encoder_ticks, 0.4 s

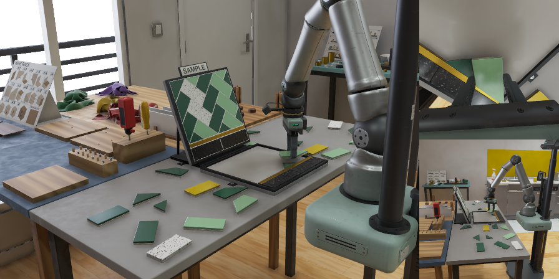R joints 18 18 -6 130 4 32 -70, 383 -151 53, 0 0 -100, 68 -73 0, 50. Torso joints 522. Base. Camera -408 1122 581, 64 -70 -31, -74 -67 -3
2258,2254,1979,3530,2089,2410,1249,50,522,0,0,2048

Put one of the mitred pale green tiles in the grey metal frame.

2255,2255,1984,3532,2088,2407,1244,40,522,0,0,2048
